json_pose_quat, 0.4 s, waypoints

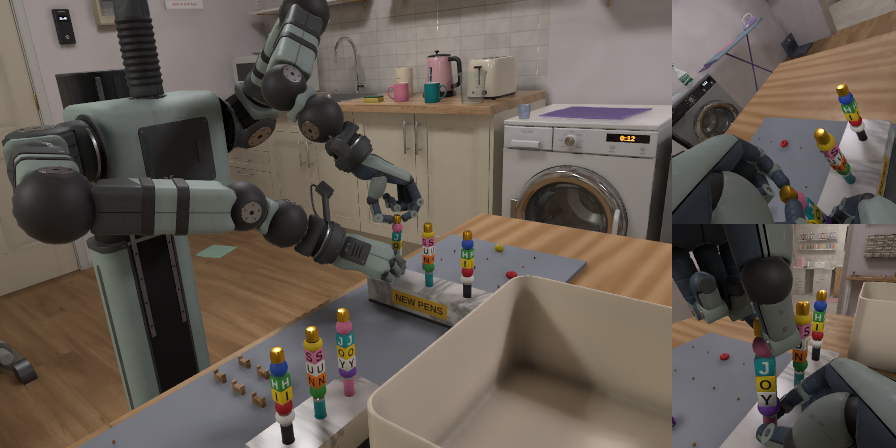R 541 104 67, -6 74 -67, 100 8 0, 2, tips 14 29 104, 13 49 105, 6 38 52, -8 36 47. L 545 114 141, 21 -14 -97, -53 -85 0, 5, tips 14 -26 91, 15 -51 92, 6 -36 62, -8 -34 56. Base. Camera 1003 -509 410, -65 69 -32, 74 67 -8
{"right": {"position": [0.541, 0.104, 0.067], "rotation": [0.299, -0.620, -0.670, -0.278], "gripper": 0.002, "thumb": [0.014, 0.029, 0.104], "index": [0.013, 0.049, 0.105], "middle": [0.006, 0.038, 0.052], "ring": [-0.008, 0.036, 0.047]}, "left": {"position": [0.545, 0.114, 0.141], "rotation": [0.036, 0.953, -0.275, 0.122], "gripper": 0.005, "thumb": [0.014, -0.026, 0.091], "index": [0.015, -0.051, 0.092], "middle": [0.006, -0.036, 0.062], "ring": [-0.008, -0.034, 0.056]}, "base": [0.000, 0.000, 0.000]}

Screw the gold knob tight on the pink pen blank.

{"right": {"position": [0.541, 0.105, 0.067], "rotation": [0.299, -0.620, -0.670, -0.277], "gripper": 0.000, "thumb": [0.016, 0.039, 0.101], "index": [0.014, 0.041, 0.102], "ring": [-0.008, 0.036, 0.048]}, "left": {"position": [0.545, 0.113, 0.141], "rotation": [0.063, 0.874, -0.469, 0.113], "gripper": 0.003, "thumb": [0.015, -0.028, 0.089], "index": [0.016, -0.046, 0.090], "middle": [0.006, -0.036, 0.061], "ring": [-0.008, -0.034, 0.055]}}
